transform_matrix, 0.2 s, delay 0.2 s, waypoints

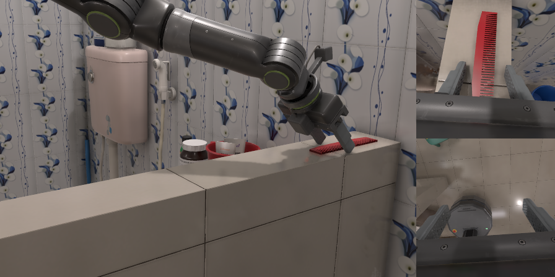R 642 -234 1099, 0 0 -100, 0 -100 0, 110. L 448 844 1016, -1 69 -72, 100 1 -1, 58. Camera 1009 156 1244, -79 56 -26, 58 82 1
right matrix: 1.000 0.001 -0.002 0.642 0.001 -1.000 -0.002 -0.234 -0.002 0.002 -1.000 1.099; gripper: 0.110
left matrix: -0.001 1.000 -0.011 0.448 0.719 0.009 0.695 0.844 0.695 -0.007 -0.719 1.016; gripper: 0.058

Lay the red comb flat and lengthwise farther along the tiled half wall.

right matrix: 1.000 0.001 -0.001 0.641 0.001 -1.000 -0.002 -0.234 -0.001 0.002 -1.000 1.099
left matrix: -0.002 1.000 0.002 0.448 0.720 0.000 0.694 0.845 0.694 0.003 -0.720 1.016; gripper: 0.028
